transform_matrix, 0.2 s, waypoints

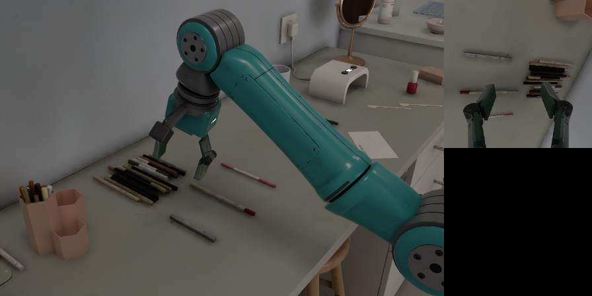R 988 83 120, 30 2 -95, 91 30 30, 69. Camera 482 538 533, 58 -65 -50, -74 -67 0
matrix: -0.288 0.908 0.303 0.988 0.955 0.296 0.020 0.083 -0.072 0.295 -0.953 0.120; gripper: 0.069

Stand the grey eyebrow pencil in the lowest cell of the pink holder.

matrix: -0.149 0.925 0.349 0.981 0.988 0.150 0.024 0.085 -0.030 0.349 -0.937 0.121; gripper: 0.065
